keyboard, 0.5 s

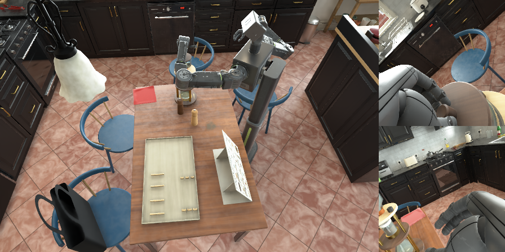R 378 1068 1620, -53 50 -68, -79 0 62, 27, tips 13 20 105, 18 59 106, 3 59 106, -11 60 102, -23 61 92. L -36 1042 1386, -1 100 1, 9 1 -100, 13, tips 13 -26 104, 18 -52 105, 3 -51 105, -10 -47 102, -24 -48 92. Base. Camera 1516, 0 81 58, 100 0 0

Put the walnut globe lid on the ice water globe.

L> f17 l1 x12
